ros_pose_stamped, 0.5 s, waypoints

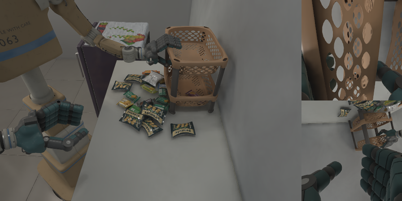R 583 -104 358, 32 90 -30, -89 39 25, 42, tips 0 -35 180, 43 32 184, 14 32 184, -14 32 184, -43 32 184. L 543 587 303, 76 64 3, 4 0 -100, 81, tips 0 58 180, 43 -49 183, 14 -49 183, -14 -49 183, -43 -49 183. Camera 1059 -298 892, -45 57 -69, 79 61 -1
right_pose: {position: {x: 0.5827, y: -0.1041, z: 0.3577}, orientation: {x: -0.375, y: 0.712, z: 0.402, w: 0.436}}
right_gripper: {position: 0.0417}
right_thumb: {thumb_x: 0.0000, thumb_y: -0.0355, thumb_z: 0.1803}
right_index: {index_x: 0.0427, index_y: 0.0321, index_z: 0.1835}
right_middle: {middle_x: 0.0142, middle_y: 0.0321, middle_z: 0.1835}
right_ring: {ring_x: -0.0142, ring_y: 0.0321, ring_z: 0.1835}
right_little: {little_x: -0.0427, little_y: 0.0321, little_z: 0.1835}
left_pose: {position: {x: 0.5429, y: 0.5871, z: 0.3028}, orientation: {x: -0.634, y: 0.286, z: -0.310, w: 0.649}}
left_gripper: {position: 0.0812}
left_thumb: {thumb_x: 0.0000, thumb_y: 0.0579, thumb_z: 0.1800}
left_index: {index_x: 0.0427, index_y: -0.0491, index_z: 0.1834}
left_middle: {middle_x: 0.0142, middle_y: -0.0491, middle_z: 0.1834}
left_ring: {ring_x: -0.0142, ring_y: -0.0491, ring_z: 0.1834}
left_little: {little_x: -0.0427, little_y: -0.0491, little_z: 0.1834}

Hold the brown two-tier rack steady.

right_pose: {position: {x: 0.5823, y: -0.1048, z: 0.3577}, orientation: {x: -0.375, y: 0.712, z: 0.403, w: 0.436}}
right_gripper: {position: 0.0421}
right_thumb: {thumb_x: 0.0000, thumb_y: -0.0352, thumb_z: 0.1804}
right_index: {index_x: 0.0427, index_y: 0.0319, index_z: 0.1831}
right_middle: {middle_x: 0.0142, middle_y: 0.0332, middle_z: 0.1837}
right_ring: {ring_x: -0.0142, ring_y: 0.0332, ring_z: 0.1837}
right_little: {little_x: -0.0427, little_y: 0.0319, little_z: 0.1830}
left_pose: {position: {x: 0.5425, y: 0.5876, z: 0.2982}, orientation: {x: -0.625, y: 0.282, z: -0.314, w: 0.657}}
left_gripper: {position: 0.0665}
left_thumb: {thumb_x: 0.0000, thumb_y: 0.0428, thumb_z: 0.1790}
left_index: {index_x: 0.0427, index_y: -0.0474, index_z: 0.1833}
left_middle: {middle_x: 0.0142, middle_y: -0.0474, middle_z: 0.1833}
left_ring: {ring_x: -0.0142, ring_y: -0.0474, ring_z: 0.1833}
left_little: {little_x: -0.0427, little_y: -0.0479, little_z: 0.1833}
